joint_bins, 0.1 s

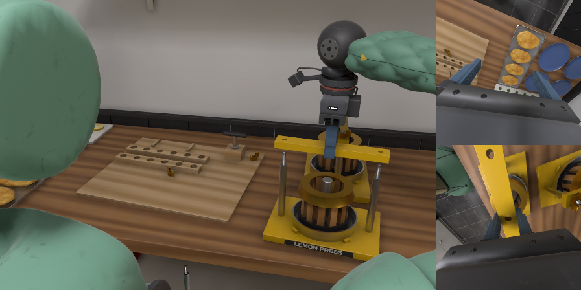R joints 125 66 -110 120 -72 93 -27, 630 -354 204, 0 0 -100, 98 -20 0, 32. L joints 117 61 -92 105 108 -107 47, 697 376 317, 0 0 -100, 0 100 0, 110. Torso joints 550. Camera -158 -247 582, 89 14 -43, 15 -99 -2

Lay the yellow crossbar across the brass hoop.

128 128 128 128 128 128 128 0 128 128 128 128 128 128 128 255 128
